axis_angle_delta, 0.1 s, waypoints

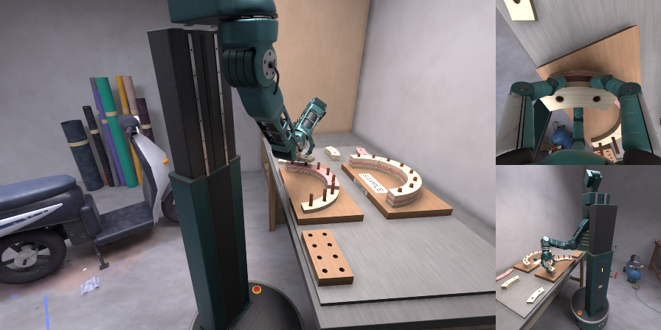R -2 467 120, 0 0 -100, 98 -21 0, 50, tips 0 -31 151, 26 15 151, -33 19 152. Base. Camera 449 -486 573, -56 70 -43, 79 61 -5

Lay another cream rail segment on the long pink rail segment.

position: 0.0 0.0 -1.4; gripper: 3.4; thumb: -0.1 0.4 -0.1; index: -1.0 0.3 -0.2; middle: 1.9 -1.1 -0.7
base: 0.1 0.0 0.0
